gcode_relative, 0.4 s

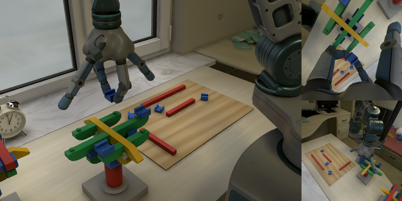R 460 230 243, 0 0 -100, 100 -7 0, 25, tips 0 -22 157, 120 0 142, 0 21 158, -116 0 145. Base. Camera -33 565 568, 63 -59 -51, -68 -73 1

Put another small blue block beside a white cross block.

G91 G1 X-9.8 Y80.7 Z-2.7 A-0.2 B0.3 C2.5 S10.0
